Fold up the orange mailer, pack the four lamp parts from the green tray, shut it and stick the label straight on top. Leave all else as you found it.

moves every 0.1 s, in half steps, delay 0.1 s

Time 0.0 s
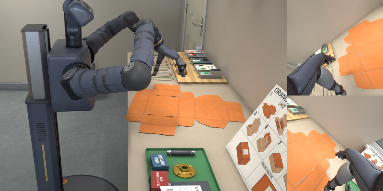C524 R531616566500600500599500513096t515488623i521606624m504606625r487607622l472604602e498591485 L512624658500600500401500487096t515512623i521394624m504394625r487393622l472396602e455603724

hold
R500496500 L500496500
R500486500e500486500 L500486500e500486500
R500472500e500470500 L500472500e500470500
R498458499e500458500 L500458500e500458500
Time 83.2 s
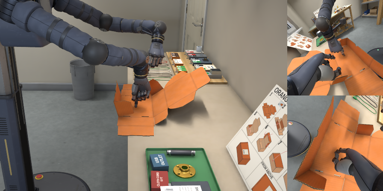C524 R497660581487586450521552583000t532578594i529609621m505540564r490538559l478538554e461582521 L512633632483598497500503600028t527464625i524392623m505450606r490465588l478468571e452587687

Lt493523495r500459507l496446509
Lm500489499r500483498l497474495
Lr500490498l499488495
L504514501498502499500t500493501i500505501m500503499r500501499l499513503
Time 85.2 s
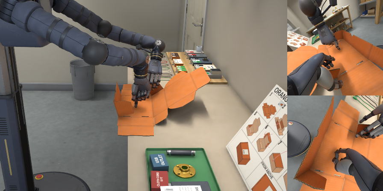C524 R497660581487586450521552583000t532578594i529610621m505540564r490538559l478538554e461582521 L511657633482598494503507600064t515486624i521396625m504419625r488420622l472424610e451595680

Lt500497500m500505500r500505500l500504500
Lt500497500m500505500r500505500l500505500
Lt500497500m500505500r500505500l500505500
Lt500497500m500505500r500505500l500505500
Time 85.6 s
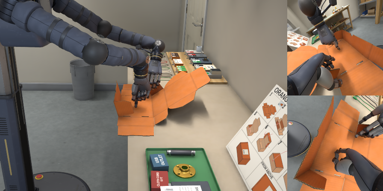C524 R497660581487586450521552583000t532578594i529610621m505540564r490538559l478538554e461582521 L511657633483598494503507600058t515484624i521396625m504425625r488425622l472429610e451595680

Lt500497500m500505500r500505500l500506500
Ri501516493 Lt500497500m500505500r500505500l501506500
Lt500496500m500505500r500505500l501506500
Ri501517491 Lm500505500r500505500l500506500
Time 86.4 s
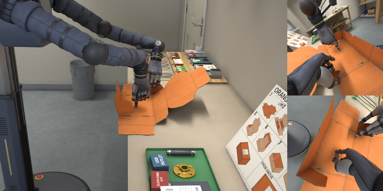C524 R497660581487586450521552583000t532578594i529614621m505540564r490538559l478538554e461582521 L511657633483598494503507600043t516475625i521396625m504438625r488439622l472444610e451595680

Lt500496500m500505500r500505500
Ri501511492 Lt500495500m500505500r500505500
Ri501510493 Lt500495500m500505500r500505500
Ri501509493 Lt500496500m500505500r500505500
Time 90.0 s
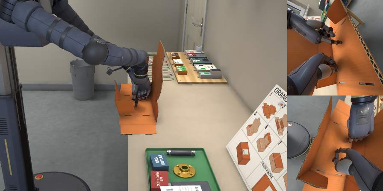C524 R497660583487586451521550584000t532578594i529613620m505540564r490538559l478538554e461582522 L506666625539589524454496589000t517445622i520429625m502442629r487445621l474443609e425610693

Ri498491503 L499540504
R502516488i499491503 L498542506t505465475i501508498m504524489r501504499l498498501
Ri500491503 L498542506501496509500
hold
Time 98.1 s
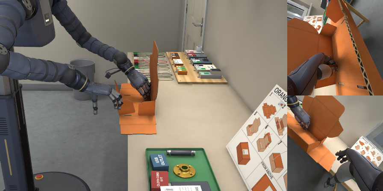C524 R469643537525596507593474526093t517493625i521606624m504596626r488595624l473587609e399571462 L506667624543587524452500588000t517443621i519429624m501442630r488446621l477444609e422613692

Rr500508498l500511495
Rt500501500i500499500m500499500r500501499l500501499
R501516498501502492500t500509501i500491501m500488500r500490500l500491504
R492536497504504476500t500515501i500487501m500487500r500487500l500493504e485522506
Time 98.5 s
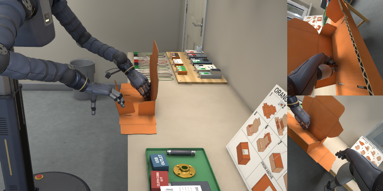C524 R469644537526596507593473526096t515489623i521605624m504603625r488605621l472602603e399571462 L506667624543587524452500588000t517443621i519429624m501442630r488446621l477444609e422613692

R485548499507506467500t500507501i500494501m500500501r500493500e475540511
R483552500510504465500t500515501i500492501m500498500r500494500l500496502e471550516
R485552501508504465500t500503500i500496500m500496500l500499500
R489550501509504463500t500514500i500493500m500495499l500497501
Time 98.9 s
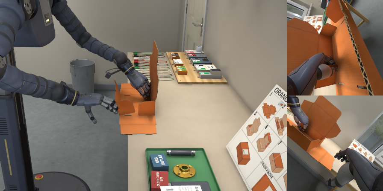C524 R465653537549587511584450520074t515505625i521592626m504595626r488593621l472594607e394579464 L506667624543587524452500588000t517443621i519429624m501442630r488446621l477444609e422613692

R493550502509504463500t501529496i500485500m500491499
R497550503508504465500t500503500i500498500m500498500l500501500
R501564504507504468500t500486499i500505499
R507584504505502472500
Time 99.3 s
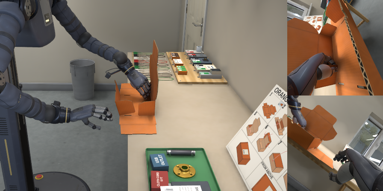C524 R463663537571569514568428514051t515520624i521584626m504588625r488591621l473591609e389593471 L506667624543587524452500588000t517443621i519429624m501442630r488446621l477444609e422613692

R513596505506500477500t500489500
R520600505505500479500i500501500m500501500
R520582505503500484500
R516552503501500492500
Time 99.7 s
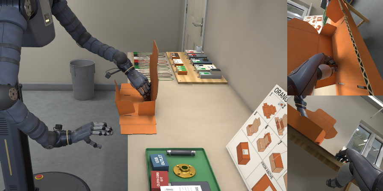C524 R465682539583554517553416510072t515503625i521590625m504590625r488591621l472592608e390610486 L506667624543587524452500588000t517443621i519429624m501442630r488446621l477444609e422613692

R511526498499500497500
R507512498
R505506498
hold
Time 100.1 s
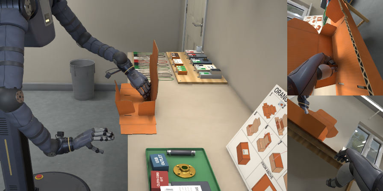C524 R466686539584552517551414510072t515503625i521590625m504590625r488591621l472592608e392616494 L506667624543587524452500588000t517443621i519429624m501442630r488446621l477444609e422613692

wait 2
R533510503
R558516505
R563514507
R553510506
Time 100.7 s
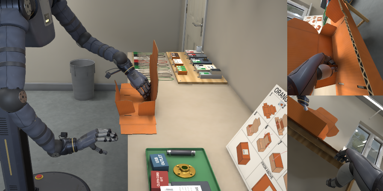C524 R472688539584551517550414510072t515503625i521590625m504590625r488591621l472592608e395617496 L506667624543587524452500588000t517443621i519429624m501442630r488446621l477444609e422613692

R536494500499500504500
R521474495499500508500
R509452492497502514500
R504436493495502520500e485444427
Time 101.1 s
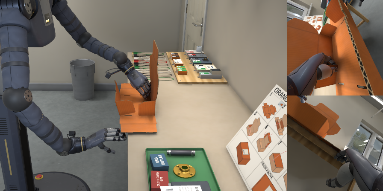C524 R479686539583554517553416511072t515503625i521590625m504590625r488591621l472592608e398616495 L506667624543587524452500588000t517443621i519429624m501442630r488446621l477444609e422613692

R502428501495500528500
R501428509495500534500
R500432519494500536500
R501436528495500534500
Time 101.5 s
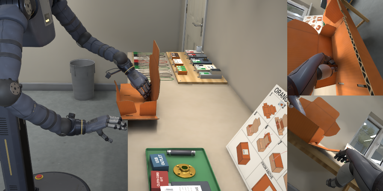C524 R478670539568572513571431513072t515503625i521590625m504589625r488591621l472592608e394600477 L506667624543587524452500588000t517443621i519428624m501442630r488446621l476444609e422613692

R502440539495504532500e514470477
R500446549494506530500
R501454558496506524500m500501500
R501462564498508518500i501502500
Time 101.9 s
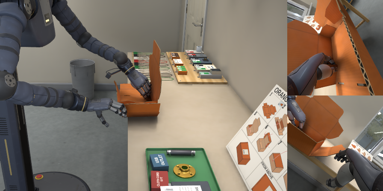C524 R476658546553585508584447513071t515503625i520588625m504590625r488591621l472592608e396596474 L506667624543587524451500587000t517443621i519428624m501442630r488446621l476444609e422613692

R502472562498508512500i501503500
R503482560498508506500
R504486556499510502500i501503500
R505488554500512500500e518546553
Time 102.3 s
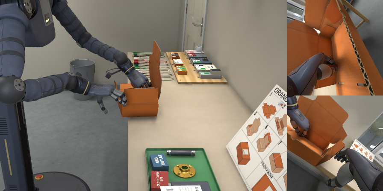C524 R474651559545589505589454509072t515503625i521590626m504591625r488591621l472592608e401604481 L506667624543587524451500587000t517443621i519428624m501442630r488446621l476444609e422613692

R512490553499512497500
R519494551499514497500
R527498543500514500500
R536498538500510500500i502501500
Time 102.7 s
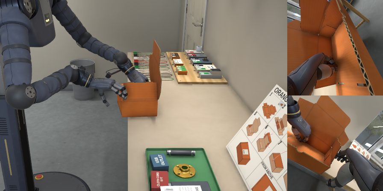C524 R475648570547588500588453501073t515503625i520591626m504591625r488591621l472592608e404614493 L506667624543587524451500587000t517443621i519428624m501442630r488446621l476444609e422613692

R543502529
R541506523
R537506517i503500500
R532508513499496502500i503500500
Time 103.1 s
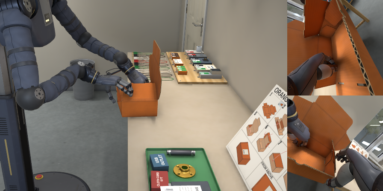C524 R482648576547588498588453496073t515503625i520591625m504591625r488591621l472592608e408618502 L506667624543587524451500587000t517442621i519428624m501442630r488446621l476444609e422613692

R521508507i502500500r500497500l500498501
R512506502t500505500i501497500m500498500r500495500l500495501
R508506501t500510500i500495500m500497500
hold
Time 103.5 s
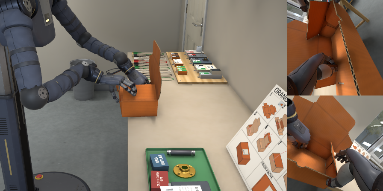C524 R485648577547588498588453497071t515505625i521591625m504590625r488588621l473588609e410618503 L506667624543587524451500587000t517442621i519428624m501442630r488446621l476444609e422613692

Ri500495501m500497500r500497500l500498500
Rt500503500i501494501m500497500r500496500l500497500
Rt500502500i501495500r500496500l500497500
Rt500501500l500498500
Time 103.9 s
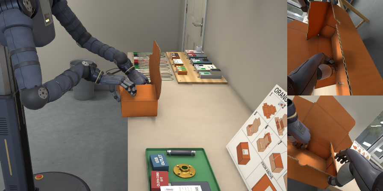C524 R485648577547588498588453497063t515510625i520590626m504587625r488584621l473585609e410618503 L506667624543587524451500587000t517442621i519428624m501442630r488446621l476444609e422613692

R508508501501498503500t500500499r500498500
R514514509501488504500i500496500l500499500e515488488
R522522516500478506500t500499500
R519528517499476510500
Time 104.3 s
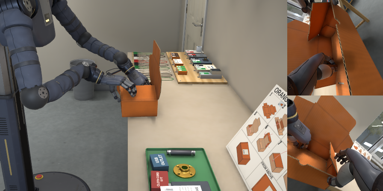C524 R486648578547588500588453500063t514509624i520588625m504585625r488581621l472583609e411617502 L506667624543587524451500587000t517442621i519428624m501442630r488446621l476444609e422613691

R513528513497476514500i501499501
R511516506495478521500
R511504498492480529500
R511496493491480533500
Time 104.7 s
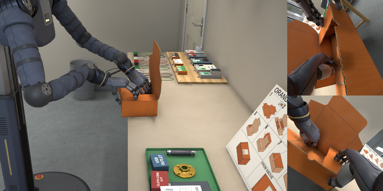C524 R487652581538592505591462516065t515507624i521586626m504587625r488581621l472583609e416613499 L506667624543587524451500587000t517442621i519428624m501442630r488446621l476444609e422613691

R513494492490478535500t500497500i500503499m500504500r500510500l500505500
R513494492491478533500t500496500i500504500l500509499e555454483
R515494494491480533500t500496500m500505501l500508499
R515496493491480531500m501504501
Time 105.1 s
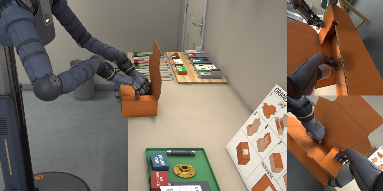C524 R488650579515599503593485533068t515505624i521589625m504588625r488589622l472588609e427605495 L506667624543587524451500587000t517442621i519428624m501442630r488446621l476444609e422613691

R517496493491476526500m501504501
R518498491492470518500m500504501
R518502491494466511500
R516504491495464509500
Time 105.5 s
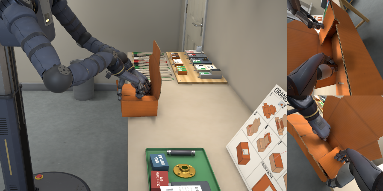C524 R489648578497600496585505553072t515503624i521590626m504590625r488591621l472592608e436595493 L506667624543587524452500587000t517442621i519428624m501442630r488446621l476444609e422613691

R516504491496464507500m500503500
R518504491496464507500m500503500
R519504494496462507500
R521502495496462505500
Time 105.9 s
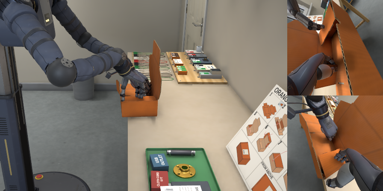C524 R491648576494600492569510571073t515503624i521590626m504591625r488591621l472592608e439591492 L506667624543587524451500587000t517442621i519428624m501442630r488446621l476444609e422613691

R518504496496464505500
R518506496499464504500
R518508496501462503500m500501501
R520508496504462501500
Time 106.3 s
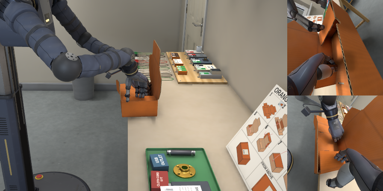C524 R494648575495599488547513587073t515503624i521590626m504591625r488591621l472592608e443587493 L506667624543587524452500587000t517442621i519428624m501442630r488446621l476444609e422613691

R520510498504462501500
R519510500504462499500m499501500
R519508500504464499500
R519508500504464499500
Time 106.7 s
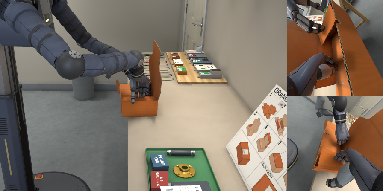C524 R497648574498600490520510597073t515503624i521590626m504591626r488591621l472592608e446586495 L506667624543587524452500587000t517442621i519428624m501442630r488446621l476444609e422613692

R519508500504464499500
R518508502504466501500
R516508503504472501500m501500500
R512508502502484501500
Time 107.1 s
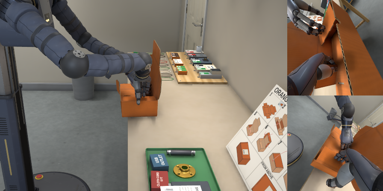C524 R500649574501600494494506600073t515503624i521590626m503591626r488591621l472592608e449587500 L506667624543587524452500587000t517442621i519428624m501442630r488446621l476444609e422613692

R508506501500494500500
hold
hold
hold
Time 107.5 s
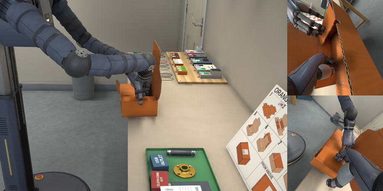C524 R501649575501600495486505599072t515503624i521590626m504591625r488591621l472592608e450587502 L506667624543587524452500587000t517442621i519428624m501442630r488446621l476444609e422613692

R505514498t500504500i500498500m500496500r500495500l500496501
R506524496t500512500i500490500m500488500r500488500l500488501
R506530496r500488500l500487501
R506530496t500511500i500490500m500488500r500490500l500491500e501502504
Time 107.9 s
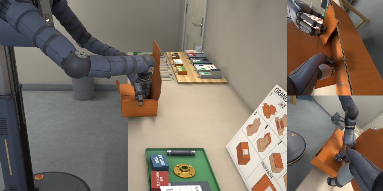C524 R500652575501600495486505599060t515510625i521585626m504587626r488583621l472583610e449588502 L506667624543587524452500587000t517442621i519428624m501442630r488446621l476444609e422613692

R506530494t500499500i500501500m500499500r500499500l500501500
R508528490t501504499i500498499m500499499r499500500l500502500
R508528490r500501500
R507528492t500507499i500495499m500497499r500498500l500497500
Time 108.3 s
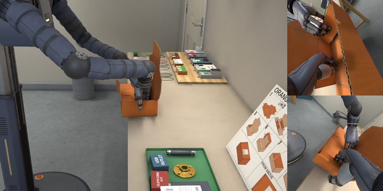C524 R501657573501600495486505599049t515518624i521581625m504582625r487578621l472581610e449589503 L506667624543587524452500587000t517442621i519428624m501442630r488446621l476444609e422612691

R508530490t500505500i500495500m500496500r500497500l500496500
R508530490t500504500r500496500
R508526488t500503500i500496500m500497500r500499500l500497500
R508524490t500503500i500495500m500497500r500499500l500497500
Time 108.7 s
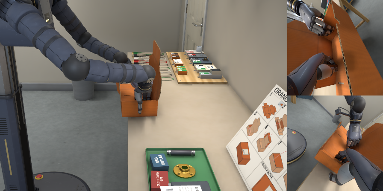C524 R501661572501600496486504599041t516523624i521578625m504579625r487576621l472576610e448591504 L506667624543587524452500587000t517442621i519428624m501442630r488446621l476444609e422612691

R506520489t500504500i500494500m500496500
Rt500504499i500493500r500499500
Rt500504499
Rt499493501i500496500m500496500r500498500l500503500
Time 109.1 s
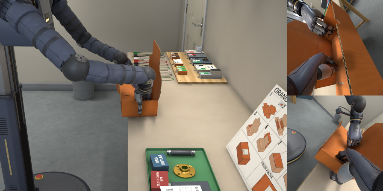C524 R501662572502600496486504599036t516527623i521578625m504578625r487576621l472574610e448592504 L506667624543587524452500588000t517442621i519428624m501442630r488446621l476444609e422612691

Rt499498501i501500500m500500501r500500501l500497500
Rt500500501r500501500
Ri500499500
R506514489t500503500i499500500m500499499r500499500
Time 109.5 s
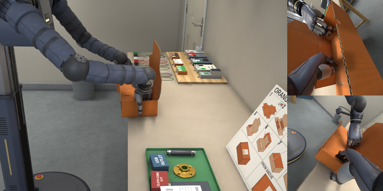C524 R501662572502600496486504599040t515526624i521580625m504580626r487578622l472572610e448592504 L506667624543587524452500588000t517442621i519428624m501442630r488446621l476444609e422612691

Rt500503500r500499500l501500500
Rt500503500m500499500r500499500
Ri501500500m501500500r500499500
Rt500502500l500501500
Rt500502500r500499500
Rt500502500m499500500r500499500
Rt500502500i500499500r500499500l500501500
Rr500499500
Rt499502500i500499500r500499500
Rt500501499i500497500m501499500l500504500
Rt501514494i499489499m501495499r501497500
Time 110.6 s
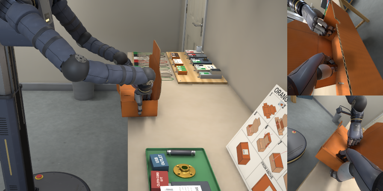C524 R501663571502600496486504599036t515532624i521583625m503583625r487580622l472576610e448592504 L506667624543587524452500587000t517442621i519428624m501442630r488446621l476444609e422612691

Rt503529487i499481498m501490499r501495500l500502500
Rt505535481i499475496m500487498r501494499l500499500
Rt504526485i500476495r500493499
Rt504526485i500475495m500487497
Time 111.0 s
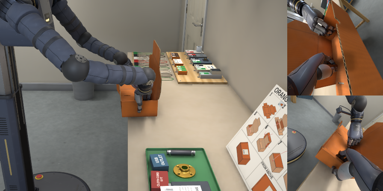C524 R501663571502600496486504599018t516545619i521578625m504578625r488577621l472578610e448592504 L506667624543587524452500588000t517442621i519428624m501442630r488446621l476444609e422612691

Rt504526485r500494499l500499500
Rt504526485i499478495m500489498r500494499
R504506501497500501500t504525485i499480494
Ri499482495m500493499r500496500l500499500
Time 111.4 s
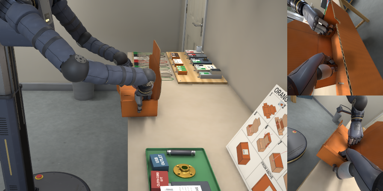C524 R501664570501600495487505599004t516551618i521570624m504571623r488571620l472577610e448592504 L506667624543587524452500587000t517442621i519428624m501442630r488446621l476444609e422612691

Rt504523486i499481495
Rm501492498l500499500
Rt504525485i499481494r500496500l500499500
R505506504
hold
Rt505526484i500480494m500492498r501495499l500498500
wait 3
